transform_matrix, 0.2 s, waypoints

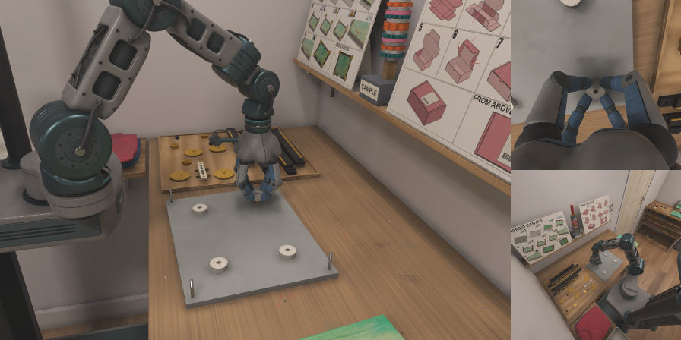R 488 -15 48, 0 0 -100, 82 57 0, 28, tips 0 -23 157, 23 0 157, 0 24 157, -24 0 157. Base. Camera 280 -845 520, 21 87 -44, 97 -24 1
matrix: -0.570 0.822 0.000 0.488 0.822 0.570 -0.002 -0.015 -0.002 -0.002 -1.000 0.048; gripper: 0.028; thumb: 0.000 -0.023 0.157; index: 0.023 0.000 0.157; middle: 0.000 0.024 0.157; ring: -0.024 0.000 0.157
base: 0.000 0.000 0.000

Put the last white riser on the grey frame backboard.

matrix: -0.570 0.822 0.000 0.488 0.822 0.570 -0.002 -0.015 -0.002 -0.002 -1.000 0.041; gripper: 0.013; thumb: 0.000 -0.009 0.150; index: 0.002 0.000 0.146; middle: 0.000 0.001 0.146; ring: -0.002 0.000 0.146
